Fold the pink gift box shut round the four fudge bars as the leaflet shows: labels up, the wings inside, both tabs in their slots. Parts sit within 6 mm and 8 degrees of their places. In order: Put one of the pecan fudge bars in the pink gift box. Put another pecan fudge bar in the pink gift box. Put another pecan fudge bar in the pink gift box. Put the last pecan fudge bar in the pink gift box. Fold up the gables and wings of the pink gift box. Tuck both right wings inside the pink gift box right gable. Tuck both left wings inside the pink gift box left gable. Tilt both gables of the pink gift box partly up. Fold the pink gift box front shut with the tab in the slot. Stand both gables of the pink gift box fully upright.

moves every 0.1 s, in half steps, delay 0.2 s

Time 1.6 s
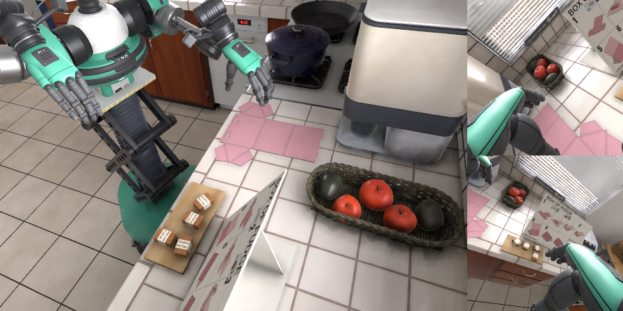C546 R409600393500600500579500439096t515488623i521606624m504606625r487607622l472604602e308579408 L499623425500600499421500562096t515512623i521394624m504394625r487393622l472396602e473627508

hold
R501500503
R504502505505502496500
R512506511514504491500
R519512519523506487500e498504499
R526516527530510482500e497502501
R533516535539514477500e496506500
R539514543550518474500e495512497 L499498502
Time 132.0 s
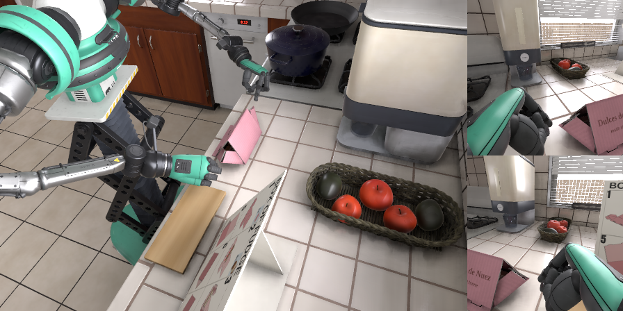C546 R475661395543577548589474463000t521544581i517547624m506544574r490540566l478539559e371595335 L509659470495576435411526538000t521456580i517453624m506456575r490460566l477461560e432612570

R507528517 L495530488
R509520522 L493518483
R513508527 L488508476
R512494529 L488494471
R510484528 L488486471
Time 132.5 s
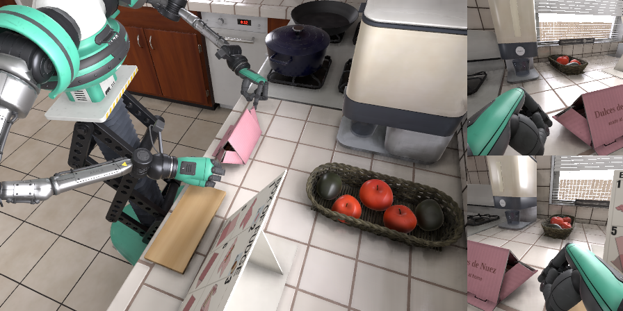C546 R477667400543576549589474462000t521544581i517547624m506544574r490540566l478539559e369607339 L507666466495576435411526538000t521456580i517453624m506456575r490460566l477461560e432616567

R510482528 L490482472
R513484527 L487484473i500498501
R513486527 L487486473
R513488527 L489488474
R508492520i499502501 L491494482
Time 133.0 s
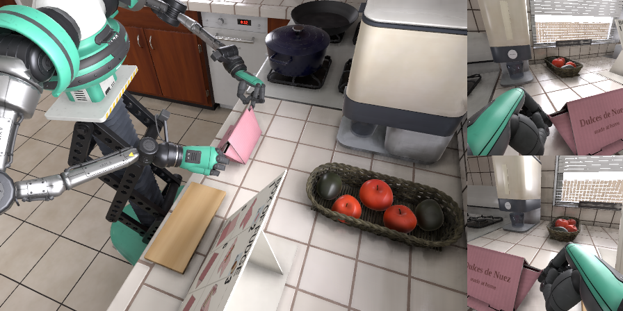C546 R480664407543576548589474462000t521544581i517547624m506544574r490540566l478539559e373612341 L504663459495576435411526538000t521456580i517452624m506456575r490460566l477461560e431620564

L497498492
hold
hold
R503500506i500499500 L497500492i499500500
R507500513i500501500 L494498486
R507498517i499500500 L490498479
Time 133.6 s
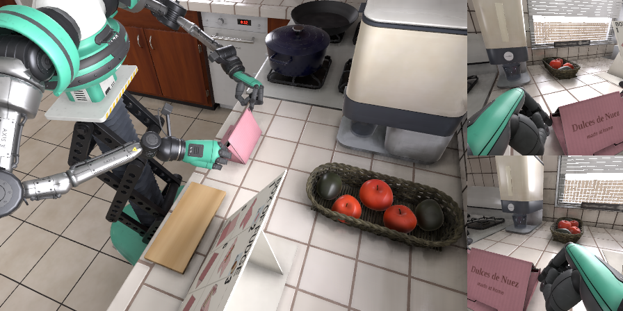C546 R481663410543576548589474462000t521544581i517548625m506544574r490540566l478539559e375615343 L502662456495576435411526538000t521456580i517452625m506456575r490460566l477461560e430622563

R505498516i500501500 L491498482
R503498511i499502501 L495500488
hold
hold
hold
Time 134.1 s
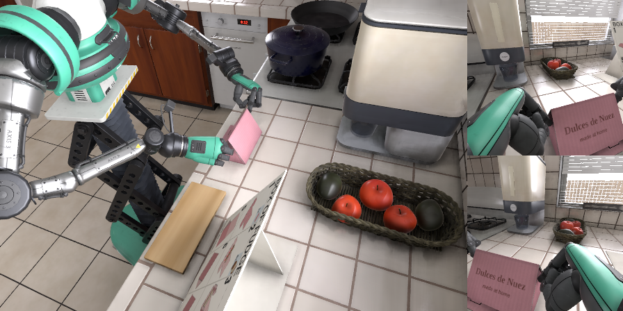C546 R482663413543576548589474462000t521544581i517547624m506544574r490540566l478539559e376618345 L501662452495576435411526538000t521456580i517452625m506456575r490460566l477461560e430625560

hold
Ri500499500e483520516 Li500501500
Re468536531
Ri500499500e463544542
Re465542542
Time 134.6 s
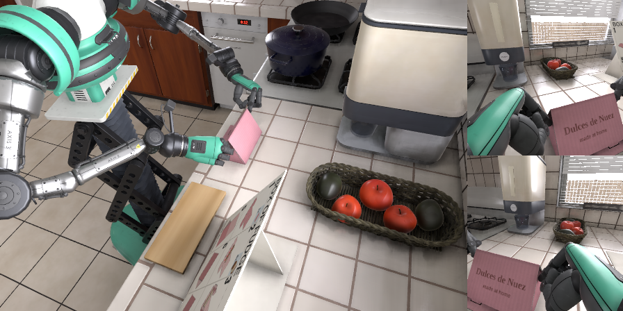C546 R482663413543576549589474462000t521544581i517548625m506544574r490540566l478539559e375619346 L501662452495576435411526538000t521456580i517452625m506456575r490460566l477461560e430625560

Re469538542
R501500498
R501500498
hold
hold
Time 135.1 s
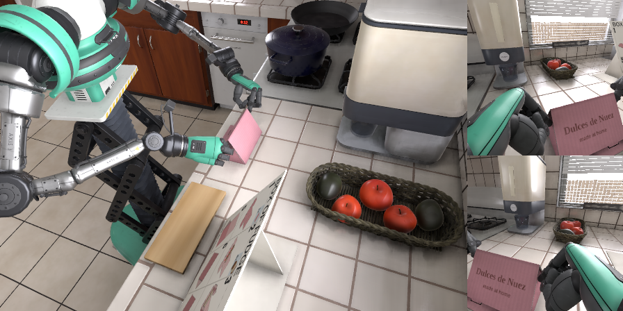C546 R482663413543576549589474463000t521544581i517548624m506544574r490540566l478539559e368628355 L501662452495576435411526538000t521456580i517452624m506456575r490460566l477461560e430625560

R497500494 L502500505
R495500488500502500500 L505500512
R492500485 L506498514
R492498485 L507498517
R489496478503500499500 L509496522
R485490468502500501500 L513490531502500501500
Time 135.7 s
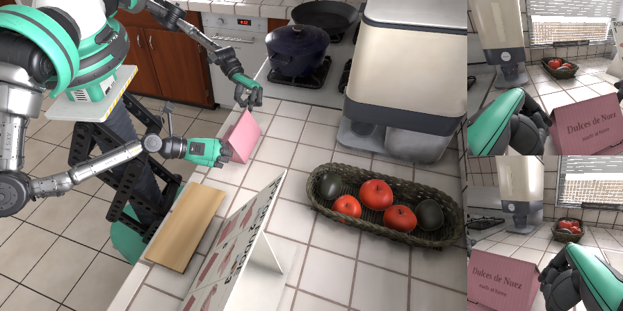C546 R482663411543576548589474462000t521544581i517548624m506544574r490540566l478539559e366627354 L502662454495576435411526538000t521456580i517453624m506456575r490460566l477461560e430624561

R479472458496502507500 L516472542508500502500
R477450450491504513500 L519450550514498503500
R475434449489504517500 L519434555520496506500
R473428448490504520500 L519430555522496505500
R476436459491502518500 L516436547521498504500e513450523
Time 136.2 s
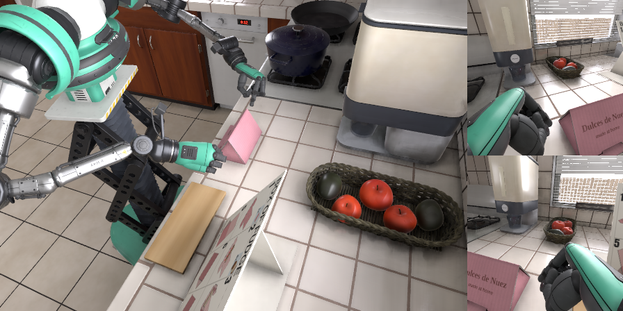C546 R477657402540579546589477461000t521544581i517548624m506544574r490540566l478539559e363615346 L505656463495579439411523538000t521456580i517453624m506456575r490460566l477461560e431616567

R482450470492502516500 L514448539516498504500
R490470481 L507470522
L503488508504500502500
hold
hold
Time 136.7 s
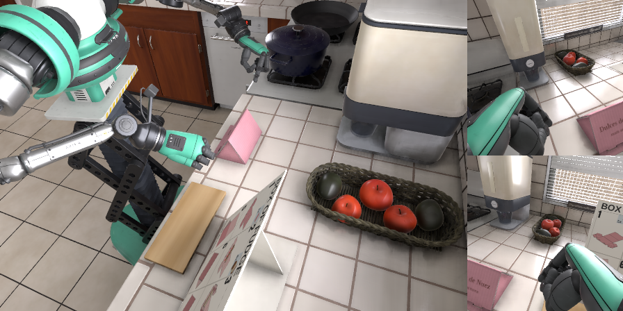C546 R472644392530587539591486461000t521544581i517548624m506544574r490540566l478539559e364595337 L508643475493587451409514538000t521456580i517453624m506456575r490460566l477461560e433606572

R500500500
hold
hold
hold
hold
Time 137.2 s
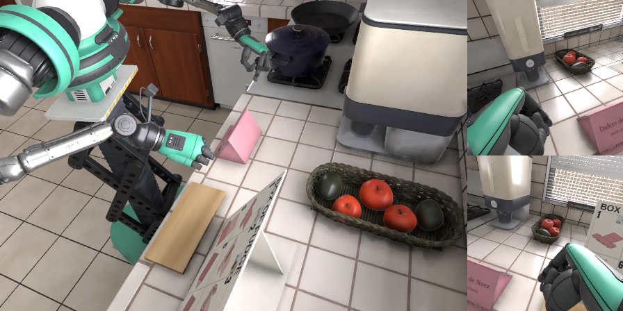C546 R472644392530587539591486461000t521544581i517548624m506544574r490540566l478539559e363595337 L508642475493587452409514539000t521456580i517453624m506456575r490460566l477461560e434606572

hold
hold
hold
hold
hold
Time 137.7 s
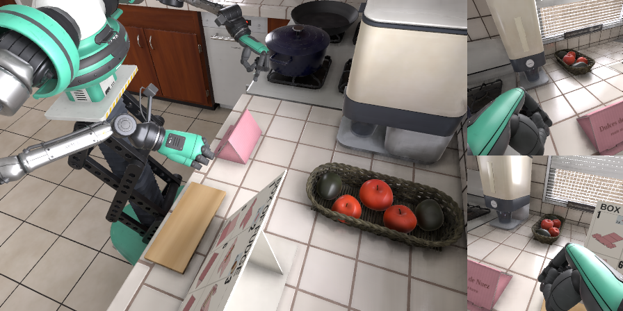C546 R472644392530587539591486461000t521544581i517548624m506544574r490540566l478539559e363595337 L508642475493587452409514539000t521456580i517453624m506456575r490460566l477461560e434606572

done
